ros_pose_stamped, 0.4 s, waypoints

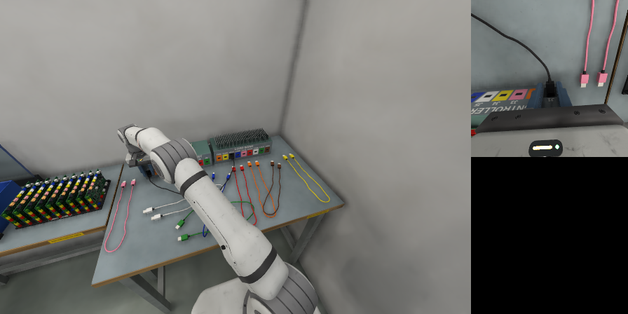R 693 355 57, 3 0 -100, -1 100 0, 27. Base. Camera 6 125 644, 74 -23 -64, -30 -96 0
pose: {position: {x: 0.6932, y: 0.3549, z: 0.0574}, orientation: {x: -0.007, y: 1.000, z: -0.001, w: 0.014}}
gripper: {position: 0.0266}
base: {forward: 0.0000, left: 0.0000, turn_left: 0.000}

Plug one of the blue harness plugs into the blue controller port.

pose: {position: {x: 0.6726, y: 0.2738, z: 0.0840}, orientation: {x: 0.052, y: 0.999, z: -0.001, w: 0.010}}
base: {forward: 0.0002, left: 0.0000, turn_left: 0.000}
